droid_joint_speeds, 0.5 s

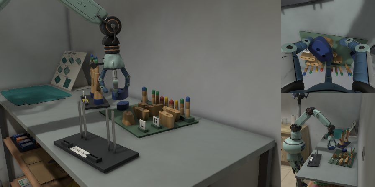R joints 16 35 87 3 52 -79, 543 -156 159, 3 1 -100, 49 87 2, 80, tips 0 -52 147, 36 21 146, -43 27 147. Torso joints 313. Base. Camera 18 -1014 372, 59 78 -22, 79 -61 -3

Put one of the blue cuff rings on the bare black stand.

[0.15, -0.08, 0.01, -0.02, 0.12, 0.59, 0.54, 0.000, -0.009, 0.000, 0.011, 0.005, 0.002, -0.009, 0.005, 0.002, 0.000, 0.000, 0.000, 0.000]
